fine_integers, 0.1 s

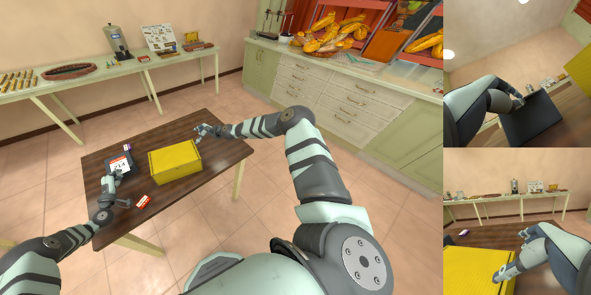R 677 -134 156, 20 78 -59, 97 -22 5, 59, tips 13 -11 103, 13 85 105, 5 37 62, -8 34 55. L 663 252 71, 80 -36 -48, -54 -11 -83, 0, tips 13 -39 103, 13 -52 105, 6 -37 54, -8 -35 48. Base. Head -24 49. Camera 126 -32 685, 60 -27 -75, -41 -91 0
67651,-13389,15645,-18661,-15261,-9862,5877,1315,-1057,10326,1305,8503,10513,547,3657,6212,-847,3362,5523,66290,25204,7108,-16152,17704,-13025,0,1328,-3940,10286,1317,-5248,10484,585,-3709,5394,-822,-3455,4833,0,0,0,-4232,8486

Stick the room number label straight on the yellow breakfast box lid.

67735,-13252,15546,-18661,-15260,-9856,5188,1215,-557,10426,1205,8003,10513,549,3668,6170,-846,3361,5533,66426,25225,7782,-16193,17749,-12980,0,1416,-4369,10120,1428,-4397,10287,584,-3807,5264,-822,-3534,4753,19,9,-1,-4230,8485
